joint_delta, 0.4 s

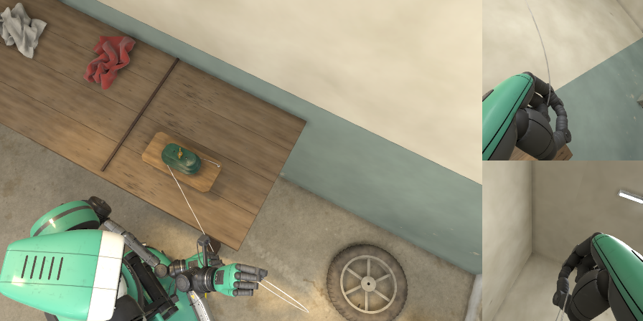R joints 126 64 -86 139 -9 -108 65, 423 -277 624, 76 -65 -4, 2 -3 100, 0, tips 17 40 106, 19 50 107, 6 45 63, -10 43 56, -22 42 51. L joints 19 20 -77 106 105 50 -88, 385 -132 44, 73 -36 -58, -52 26 -82, 0, tips 17 -43 107, 20 -51 108, 7 -45 63, -10 -43 56, -22 -42 51. Torso joints 259. Base. Camera 268 -318 1776, 22 26 -94, 81 -59 3

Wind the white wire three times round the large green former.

R495508497495498510507500t501508496i502494496m500499501r500500500l500500500 L503492501491505498495500t503483488i503515488m500500500r500500500l500500500 B522474537
